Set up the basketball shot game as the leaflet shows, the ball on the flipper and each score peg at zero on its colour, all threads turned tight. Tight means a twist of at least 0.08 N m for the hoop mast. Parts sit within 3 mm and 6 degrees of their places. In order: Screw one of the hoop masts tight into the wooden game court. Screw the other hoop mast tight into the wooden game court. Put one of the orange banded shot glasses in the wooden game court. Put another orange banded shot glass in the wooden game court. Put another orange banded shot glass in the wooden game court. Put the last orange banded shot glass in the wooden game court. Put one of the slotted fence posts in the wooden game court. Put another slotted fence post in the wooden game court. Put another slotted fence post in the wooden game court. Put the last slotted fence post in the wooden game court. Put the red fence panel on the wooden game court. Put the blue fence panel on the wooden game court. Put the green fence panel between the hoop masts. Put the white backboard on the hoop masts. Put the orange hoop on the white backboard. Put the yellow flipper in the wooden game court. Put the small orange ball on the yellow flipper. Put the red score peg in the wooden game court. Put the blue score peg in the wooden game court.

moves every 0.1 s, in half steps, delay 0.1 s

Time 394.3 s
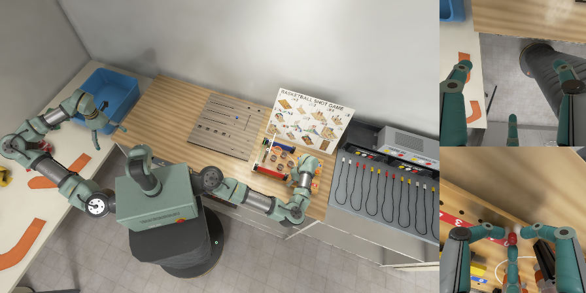C561 R608814369498600500407499537030t500477632i519511633m480512632e577748307 L369737401500600500597500523142t500582647i571459647m429459647e315692358

R499496498t500503500i498499499m502499499
R499480498t500505499i496498498m505497498
R499460498
R499426498t500503499e508462498
R498400496t500498501i502501502m498501502e510450497
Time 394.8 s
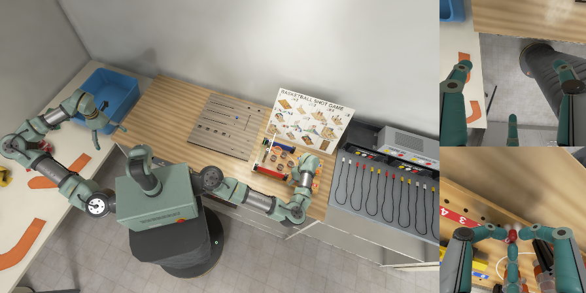C561 R608810369498600500407499537021t500481631i516509631m484509631e577747307 L369737402500600500597500523142t500582647i571459647m429459647e315692358

R498378496i502501502e512438501
R496368497e512426501
R497362499e512418505
R496360502498500501500e511416508
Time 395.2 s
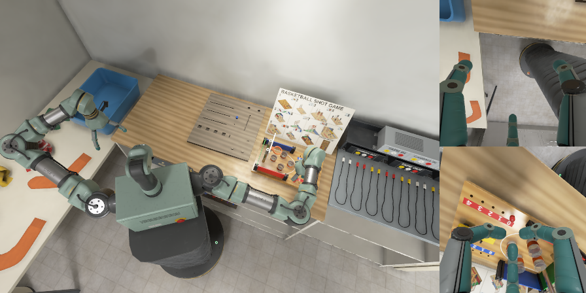C561 R608790369499600500407499537025t500479633i518510633m482510633e578737306 L369737401500600500597500523142t500582647i571459647m429459647e315692358

R489364513e509422518
R479370529e510428529
R459396555500500500500e515446546
R443426581e520468564
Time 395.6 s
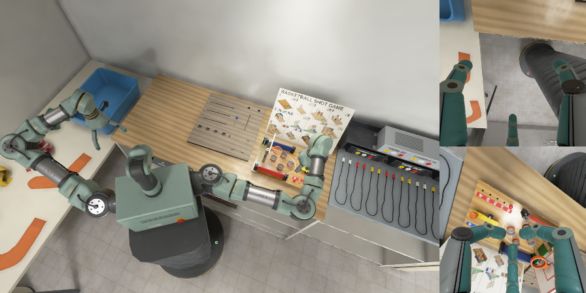C561 R606768372499600499407499537026t500479633i518510633m482511633e580724308 L369737401500600500597500523142t500582647i571459647m429459647e315692358

R430462599
R426482610
R423498612
R421502613
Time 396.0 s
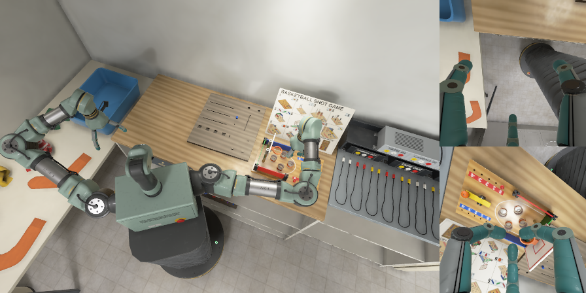C561 R595761389499600499407499537026t500479633i518510633m482511633e583720320 L369737402500600500597500523142t500582647i571459647m429459647e315692358

R420502611502500499500e512518611
R420502611
R420502611
R421502613
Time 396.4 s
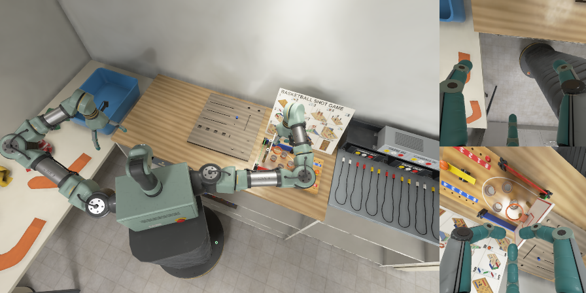C561 R581762408499600499407500537026t500479633i518510633m482511633e585722338 L369737401500600500597500523142t500582647i571459647m429459647e315692357

R421502613
R421504613
R421504613502500499500
R422502610
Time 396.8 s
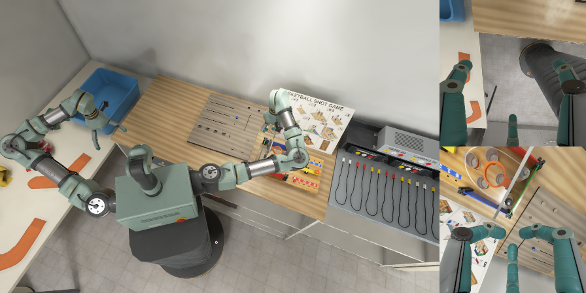C561 R568763427499600499407500537026t500479633i518510633m482511633e583723359 L369737402500600500597500523142t500582647i571459647m429459647e315692357

R422502610
R422502610e446502622 Le502500504
R421502613
R421502613
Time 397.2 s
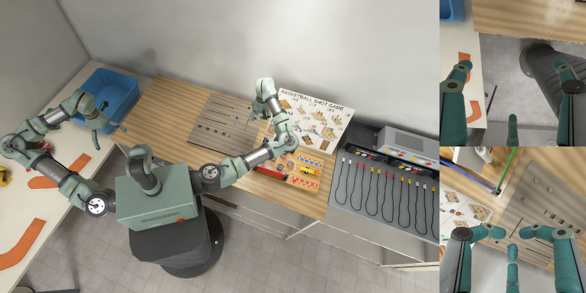C561 R554764446499600499407500537026t500479633i518510633m482511633e576725379 L369737402500600500597500523142t500582647i571459647m429459647e315692357

R421502613
R422508610
R425524604504500498500
R432546596
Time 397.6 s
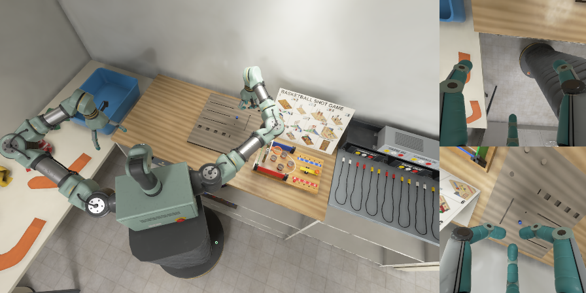C561 R541766466499600499407500537026t500479633i518510633m482511633e563724398 L369737402500600500597500523142t500582647i571459647m429459647e315692357

R445578573
R463606551
R481626523
R493632508
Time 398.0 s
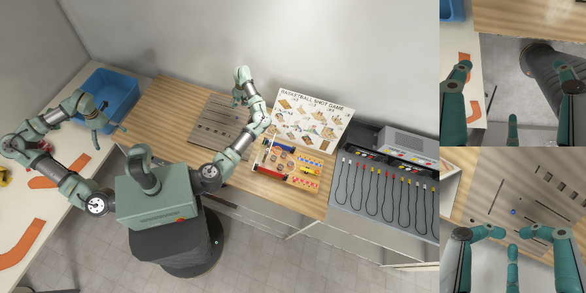C561 R532779478500600500407500537026t500479633i518510633m482511633e551729410 L368737402500600500597500523142t500582647i571459647m429459647e315692357

R499626498
R500612496
R498584496
R498556496
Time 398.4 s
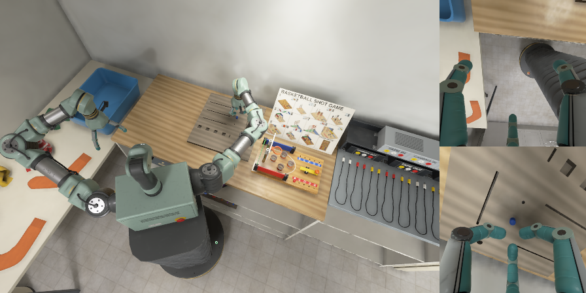C561 R532801479500600500407500537026t500479633i518510633m482511633e549741410 L369737401500600500597500523142t500582647i571459647m429459647e315692357

R498530496
R498514496
hold
hold
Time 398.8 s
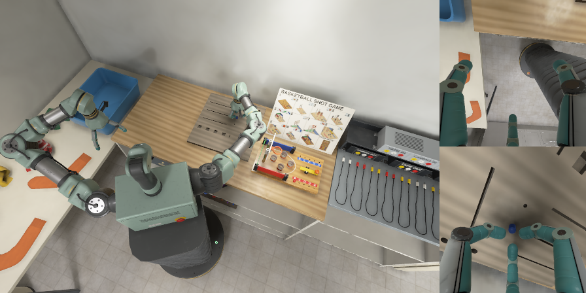C561 R532807479500600501407500537026t500479633i518510633m482511633e548746410 L369737402500600500597500523142t500582647i571459647m429459647e315692357

hold
R501512497
R500528496
R500540496
R498538496
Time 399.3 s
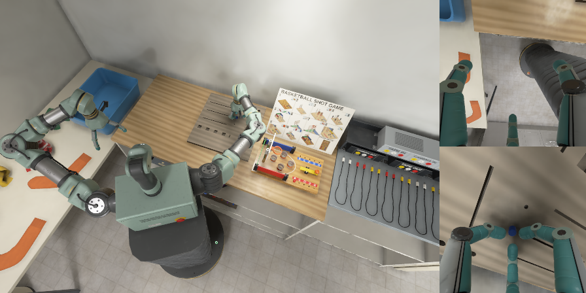C561 R532810479500600501407500537026t500479633i518510633m482511633e548747410 L369737401500600500597500523142t500582647i571459647m429459647e315692357

R499524498500500500500
hold
hold
R498496496
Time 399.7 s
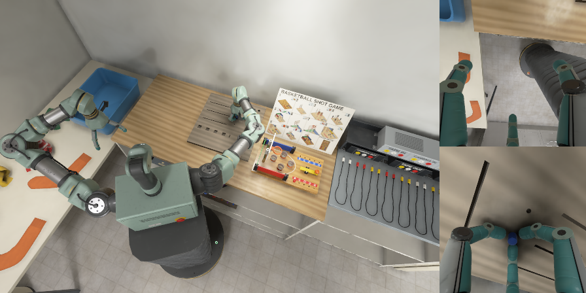C561 R532814479500600500407500537026t500479633i518510633m482511633e547749410 L369737401500600500597500523142t500582647i571459647m429459647e315692357

hold
Rt500505500i496498500m504498500
Rt500506500
Ri495497500m505497500
Rt500504500i495497500m505497500
Rt500504500i495497500m505497500
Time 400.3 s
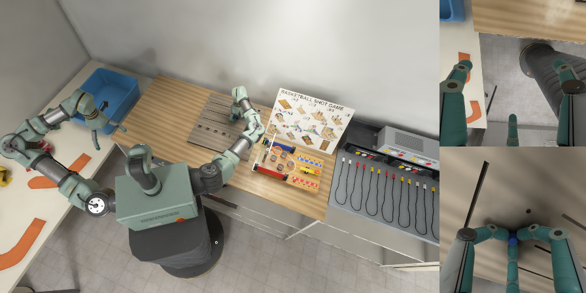C561 R532815479500600500407500537016t500485633i514508633m486508633e547749410 L369737401500600500597500523142t500582647i571459647m429459647e315692357

Ri495497500m505497500
Rt500500499i498499498m502499498
Rt500502498i496498496m504498496
Rt500502497i495497495m505497495
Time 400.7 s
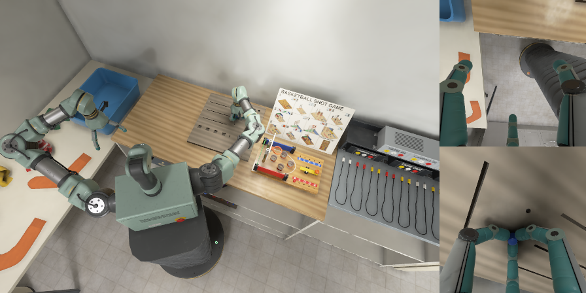C561 R532814479500600500407500537011t500486633i511506633m488507633e547749410 L369737401500600500597500523142t500582647i571459647m429459647e315692357

R499490498m504498497
R498484496i496498497
R498476496
R498476496
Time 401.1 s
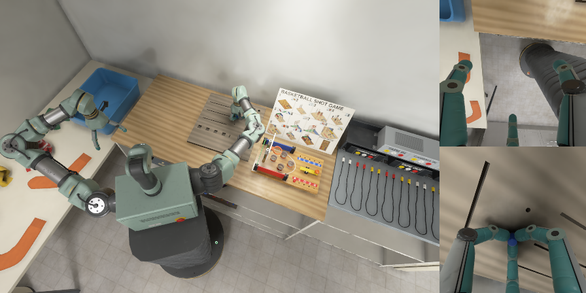C561 R532813479500600500407500537011t500486632i511506632m488507632e547749410 L369737402500600500597500523142t500582647i571459647m429459647e315692357

R498476496
R499478498
R499482498
hold
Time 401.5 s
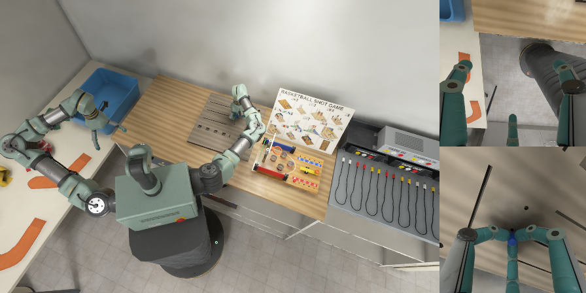C561 R532810479500600501407500537011t500486632i511506632m488507632e547747410 L369737401500600500597500523142t500582647i571459647m429459647e315692357

hold
hold
R504480494
R512462489
R538452474
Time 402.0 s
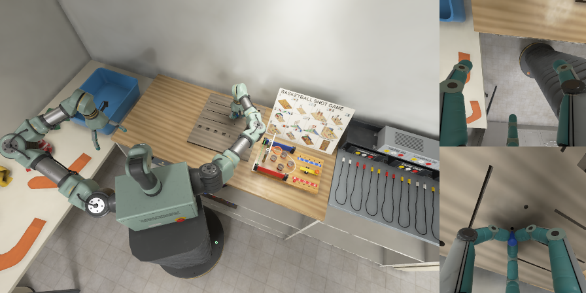C561 R532809479500600500407500537011t500486632i511506632m488507632e548747410 L369737402500600500597500523142t500582647i571459647m429459647e315692357

R567456456
R594468438
R610476430
R617482426
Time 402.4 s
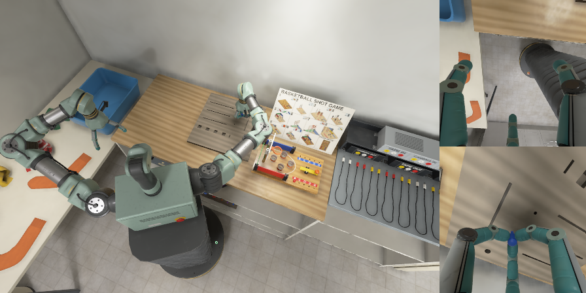C561 R541802474500600501407500537011t500486632i511506632m488507632e556742404 L368737402500600500597500523142t500582647i571459647m429459647e315692357

R619482425
R617482426
R616482424
R616482424
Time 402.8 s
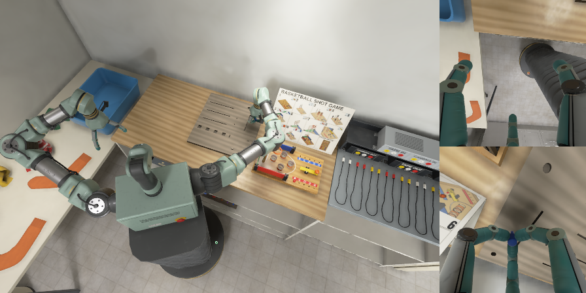C561 R561799462500600501407500537011t500486632i511506632m488507632e568738391 L369737401500600500597500523142t500582647i571459647m429459647e315692357

R618482423
R617482422
R614482421
R613482417
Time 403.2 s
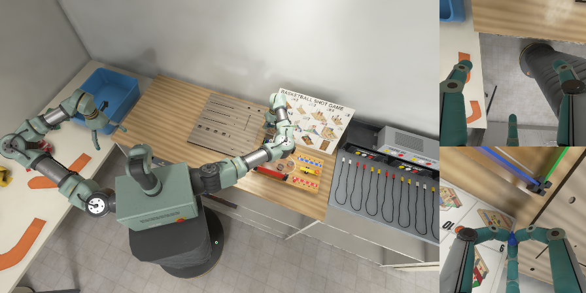C561 R584797448500600501407500537011t500486632i511506632m488507632e577732376 L369737401500600500597500523142t500582647i571459647m429459647e315692357

R610482416
R607482411498500501500
R603482407
R595482397
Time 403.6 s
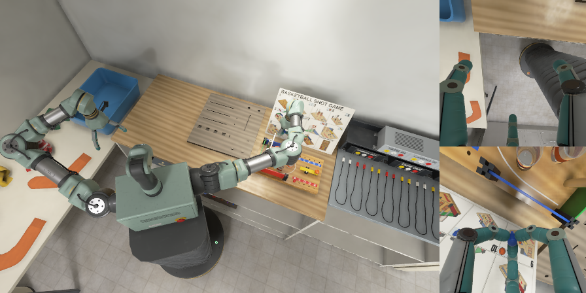C561 R601795437500600500407499537011t500486632i511506632m488507632e580728369 L369737401500600500597500523142t500582647i571459647m429459647e315692357

R587484390499500503500
R576500386
R566520392498500505500
R547552417
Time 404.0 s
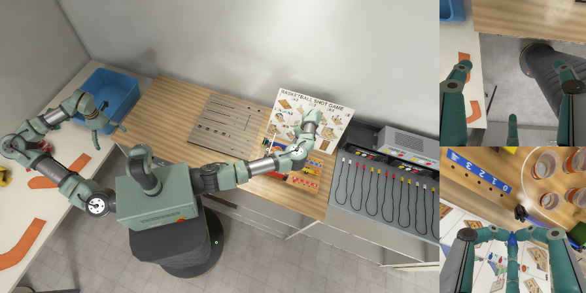C561 R617793419498600500407498537011t500486632i511506632m488507632e583722359 L369737401500600500597500523142t500582647i571459647m429459647e315692357

R529574447
R512574476
R502558490t500502499i496498498m503497498
R498532496
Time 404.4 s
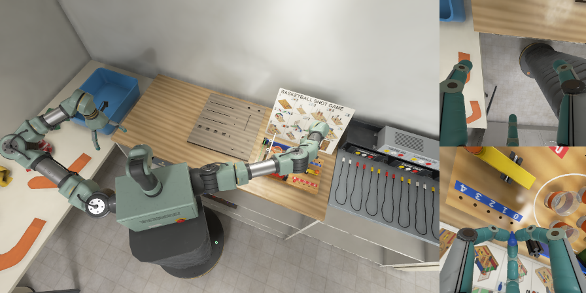C561 R624804408496600499407497537011t500486632i511506632m488507632e583722358 L369737401500600500597500523142t500582647i571459647m429459647e315692357

R496514497
hold
hold
R498498496
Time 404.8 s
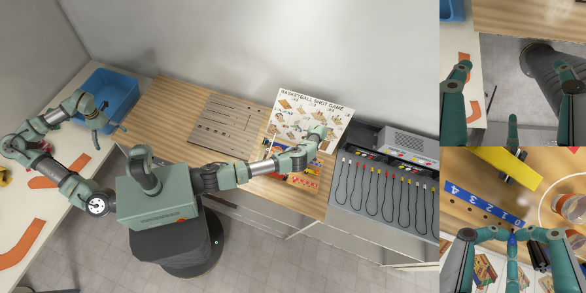C561 R624808408496600499407497537011t500486632i511506632m488506632e583724359 L369737402500600500597500523142t500582647i571459647m429459647e315692357

hold
hold
hold
hold
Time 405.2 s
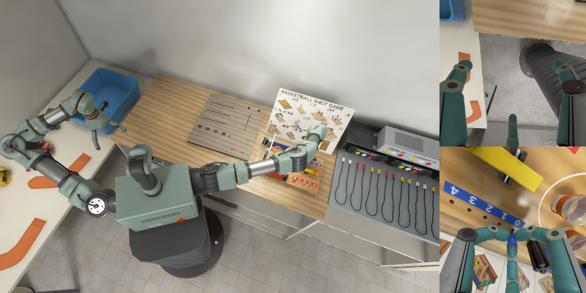C561 R624809408496600499407497537011t500486632i511506632m488506632e583724359 L369737402500600500597500523142t500582647i571459647m429459647e315692357

R496498497501500497500
R496500497
R496504497
R498506496
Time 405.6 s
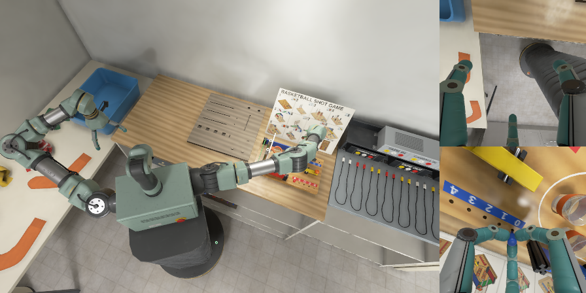C561 R624809408498600499407498537011t500486632i511506632m488506632e583723358 L369737401500600500597500523142t500582647i571459647m429459647e315692357

R498510496
R498510496
hold
hold
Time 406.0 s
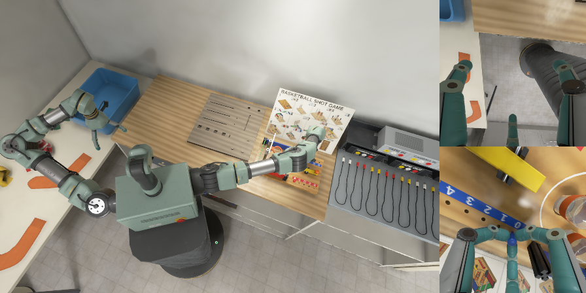C561 R624811408498600499407498537011t500486632i511506632m488506632e583724359 L369737402500600500597500523142t500582647i571459647m429459647e315692357

R498498496
hold
hold
hold
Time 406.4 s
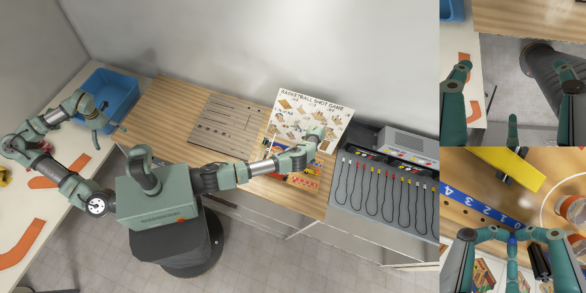C561 R624811408498600499407498537011t500486632i511506632m488506632e583724359 L369737401500600500597500523142t500582647i571459647m429459647e315692357

R498502496
R499508498
R499512498499498498500
R499512498i497498498m504499498
hold
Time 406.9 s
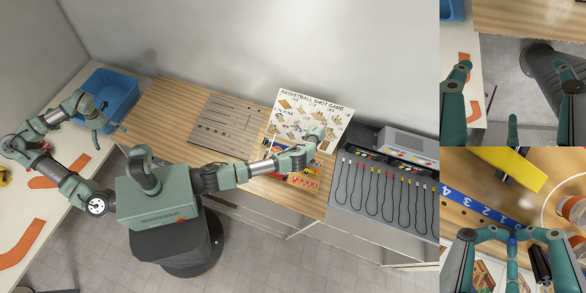C561 R624813408498600499407498537011t500486632i511506632m488506632e583725360 L369737401500600500597500523142t500582647i571459647m429459647e315692357

hold
hold
Rt500501499i498499499m502499499
Rt500501500i499500500m500499500
Rt500498500i501501500m499501500
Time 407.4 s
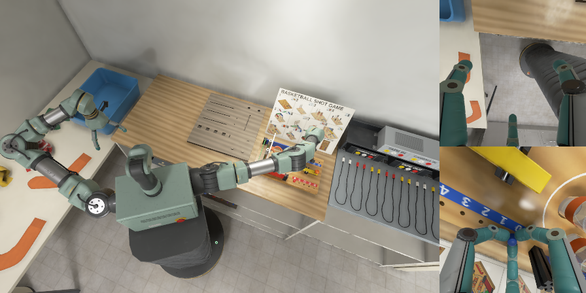C561 R624814408498600499407499536011t500486632i511506632m488506632e583725360 L369737401500600500597500523142t500582647i571459647m429459647e315692357

Rt500497500i503502500m497502500
Rt500496500i504502500m497502500
Rm497502500
Rt500497501
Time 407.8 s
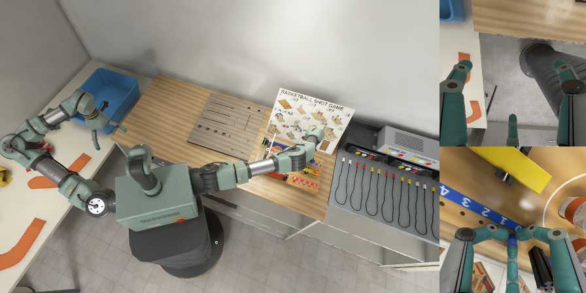C561 R624814408498600499407499536015t500484631i513507632m486507631e583725360 L369737401500600500597500523142t500582647i571459647m429459647e315692357

R496498497m497501501
Rt500497501i502501501
Rm498501501
R499490498
R499474498
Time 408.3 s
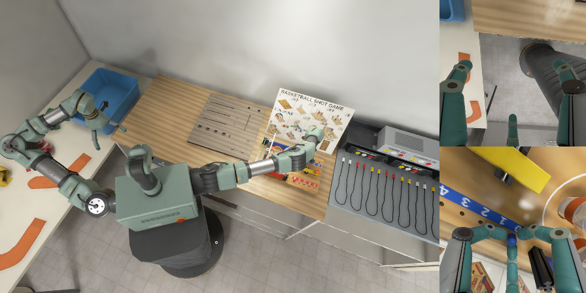C561 R624814408498600499407499536020t500481632i515508632m484508631e583725360 L369737401500600500597500523142t500582647i571459647m429459647e315692357

R499448498
R498418496t500501500i501501500m500500501
R495394496
R497378495m501500500e503466467
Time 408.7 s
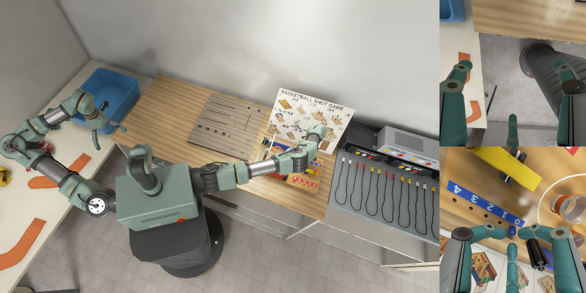C561 R624803408498600499407499536023t500480632i517509633m483509633e584720356 L369737402500600500597500523142t500582647i571459647m429459647e315692357

R500374482e503466462
R503380462
R506400438
R506428420
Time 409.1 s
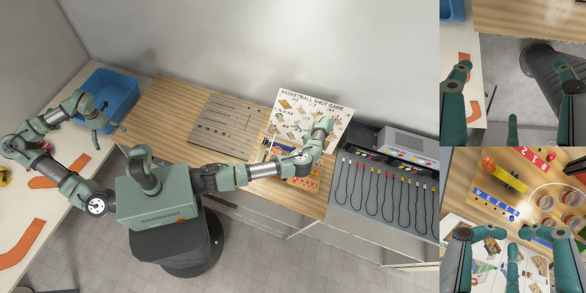C561 R624785405499600499407499536022t500481632i517509633m484509632e584715350 L369737402500600500597500523142t500582647i571459647m429459647e315692357

R505456419
R505478430
R503490453
hold
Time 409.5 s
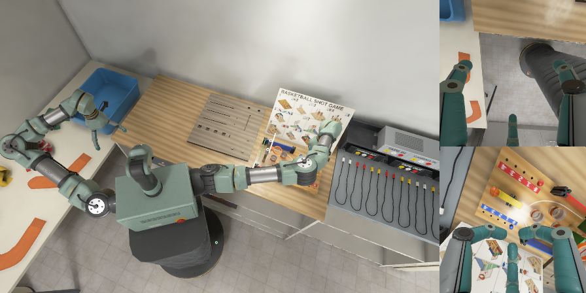C561 R626778392499600499407499536022t500481632i517509633m484509632e584707339 L369737401500600500597500523142t500582647i571459647m429459647e315692357

hold
hold
hold
hold
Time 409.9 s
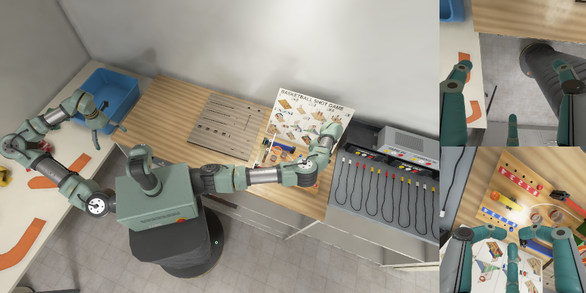C561 R626778391498600499407499536022t500481632i517509633m484509632e583707337 L369737402500600500597500523142t500582647i571459647m429459647e315692357

hold
hold
R497496495
hold
hold
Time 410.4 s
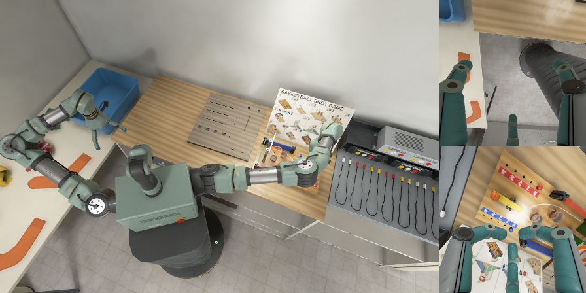C561 R626778391498600499407499536022t500481632i517509633m484509632e583707337 L369737401500600500597500523142t500582647i571459647m429459647e315692357

hold
hold
hold
hold
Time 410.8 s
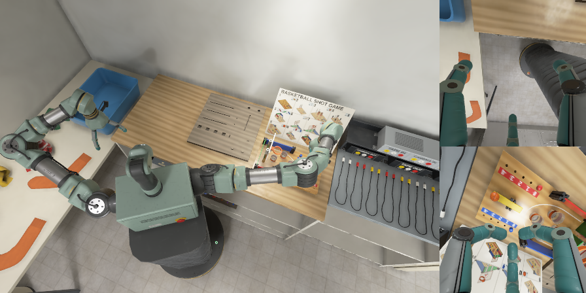C561 R626778390498600499407499536022t500481632i517509633m484509632e583707337 L369737401500600500597500523142t500582647i571459647m429459647e315692357

hold
hold
hold
hold
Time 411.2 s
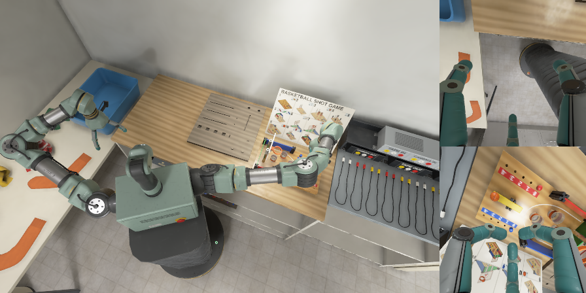C561 R626777390498600499407499536022t500481632i517509633m484509632e583707337 L369737401500600500597500523142t500582647i571459647m429459647e315692357

done
